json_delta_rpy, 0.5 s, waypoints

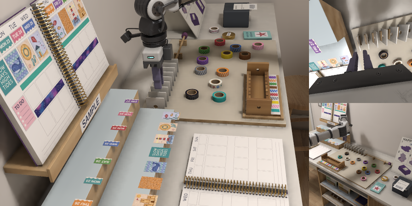R 823 236 115, -2 -1 -100, 18 -98 0, 16. Camera 442 1105 647, 35 -77 -53, -93 -37 -8

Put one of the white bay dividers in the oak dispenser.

{"arm": {"position": {"x": 15.6, "y": 2.3, "z": -30.1}, "rotation": {"roll": 0.2, "pitch": -0.4, "yaw": -0.1}}}
